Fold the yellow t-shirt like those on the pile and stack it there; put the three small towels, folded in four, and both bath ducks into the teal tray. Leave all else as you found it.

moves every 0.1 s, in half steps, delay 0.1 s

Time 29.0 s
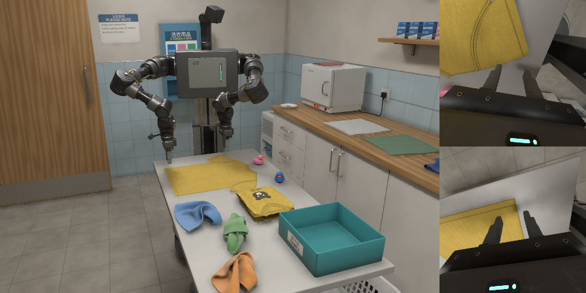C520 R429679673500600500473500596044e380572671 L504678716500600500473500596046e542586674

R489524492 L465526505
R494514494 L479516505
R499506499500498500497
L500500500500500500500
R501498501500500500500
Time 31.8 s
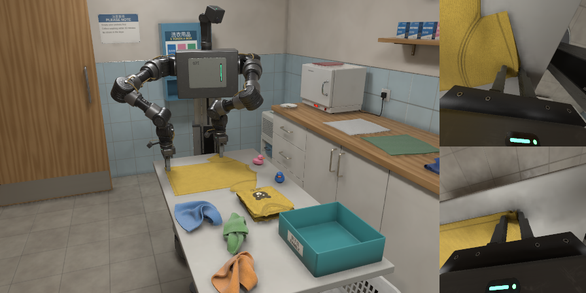C520 R428688669501600499470501595024e379581673 L497688716500600499470501595025e538595677

R500508494501500501494 L503506491501500501494
R501508493 L503506491
R500508494501500501496 L501506493501500501496
R501508493 L503506491
R501508493503500500497 L503506491501500499496
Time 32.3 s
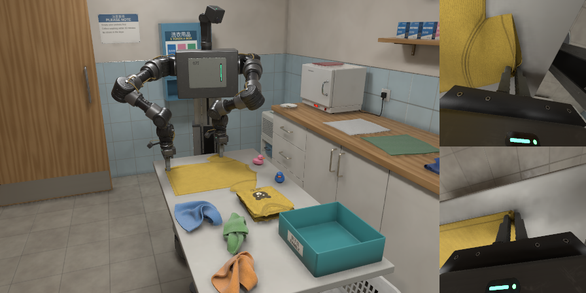C520 R428688668500600499470501596010e380581672 L498688714500600499471500596010e539595677

R503508491 L504506490
R501508493 L503506491
L503506491500500500495
hold
hold
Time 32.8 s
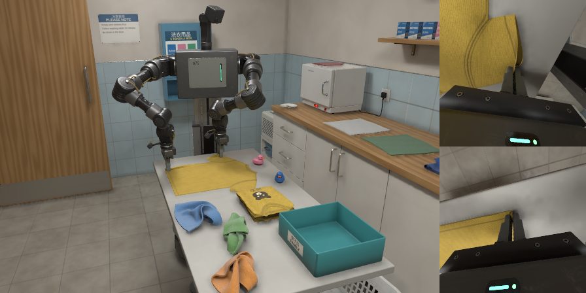C520 R428688667500600500470500596005e380581672 L498688713500600500471500596002e540594677

hold
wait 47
R500502497 L503492494501500501500
R500496494503500500500 L504478490503500500500
R500492494504500501500 L504464487504500501500
R501488496504500501495 L504460487504500501500
